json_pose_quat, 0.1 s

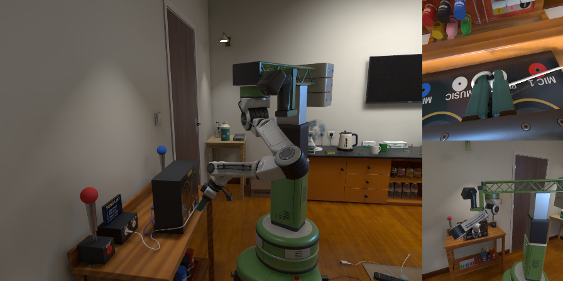R 580 -146 835, 28 -48 -83, 87 49 0, 8. Base. Camera 1359 617 1376, -74 -64 -20, -65 76 -3
{"arm": {"position": [0.580, -0.146, 0.835], "rotation": [0.252, 0.483, 0.826, -0.144], "gripper": 0.008}, "base": [0.000, 0.000, 0.000]}

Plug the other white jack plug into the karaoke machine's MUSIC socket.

{"arm": {"position": [0.606, -0.121, 0.837], "rotation": [0.249, 0.476, 0.832, -0.141], "gripper": 0.000}}
